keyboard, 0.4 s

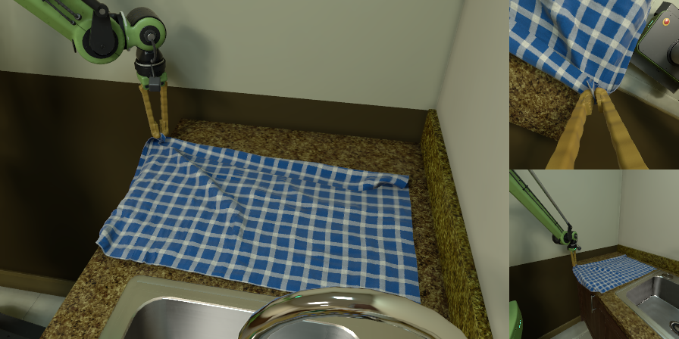R -233 600 982, 0 100 1, -88 0 -47, 2. Camera 1555, 0 59 81, 100 0 0

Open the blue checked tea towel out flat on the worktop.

> a2 f18 w11 q2 x2
